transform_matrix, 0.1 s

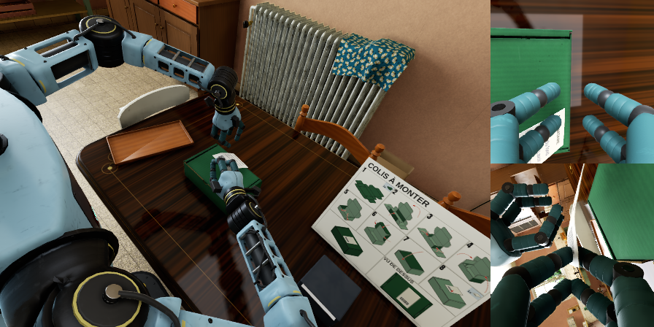R 465 30 164, 38 91 -19, -37 -4 -93, 0, tips 18 -5 130, 19 5 131, -19 4 130, -19 -6 130. L 568 110 160, 21 2 -98, 98 6 21, 22, tips 18 19 131, 19 -19 131, -19 -19 131, -19 19 131. Base. Camera 125 -350 715, 53 44 -72, 73 -67 13
right matrix: 0.850 -0.366 0.380 0.465 -0.423 -0.042 0.905 0.030 -0.316 -0.930 -0.190 0.164; gripper: 0.000; thumb: 0.018 -0.005 0.130; index: 0.019 0.005 0.131; middle: -0.019 0.004 0.130; ring: -0.019 -0.006 0.130
left matrix: -0.061 0.977 0.207 0.568 0.998 0.058 0.019 0.110 0.007 0.207 -0.978 0.160; gripper: 0.022; thumb: 0.018 0.019 0.131; index: 0.019 -0.019 0.131; middle: -0.019 -0.019 0.131; ring: -0.019 0.019 0.131
base: 0.000 0.000 0.000

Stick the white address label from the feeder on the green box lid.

right matrix: 0.837 -0.400 0.373 0.467 -0.418 -0.028 0.908 0.030 -0.352 -0.916 -0.190 0.143; thumb: 0.018 0.019 0.116; index: 0.019 -0.031 0.102; middle: -0.019 -0.030 0.104; ring: -0.019 0.027 0.105
left matrix: -0.061 0.976 0.209 0.570 0.998 0.059 0.015 0.077 0.002 0.209 -0.978 0.139; middle: -0.019 -0.019 0.130
